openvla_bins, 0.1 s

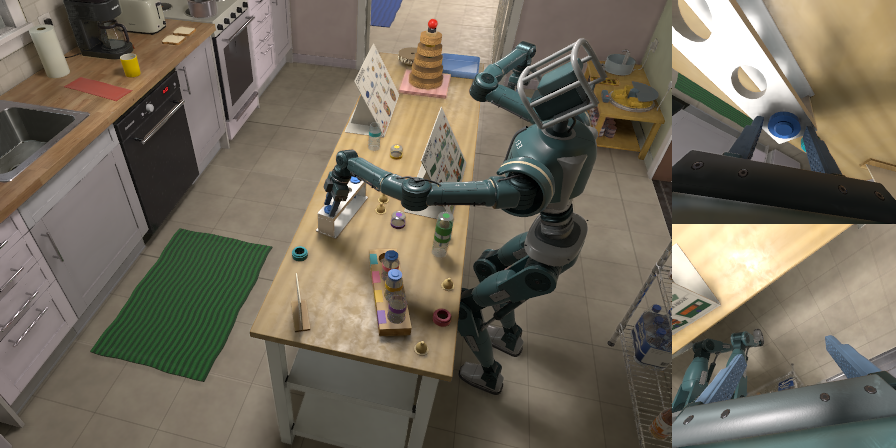R 742 -523 2128, 0 74 67, 56 -56 61, 110. L -22 -59 1830, -29 76 58, 26 65 -72, 56. Base. Camera 1297, 0 -74 -67

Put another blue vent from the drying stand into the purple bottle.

128 128 128 128 128 128 255 128 128 128 128 129 127 84 128 128 128
